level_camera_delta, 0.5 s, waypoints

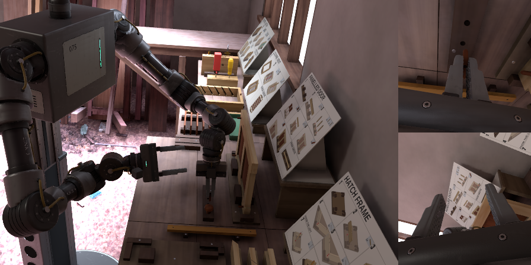R -3 677 1047, 99 -10 13, 15 88 -45, 56. L 110 945 1240, 4 97 -26, 100 -5 -4, 6. Base. Camera 1015, 3 49 87, 100 -7 0

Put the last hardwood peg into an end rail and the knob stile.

R500500500501500501500 L520440490522560431494 B501500499
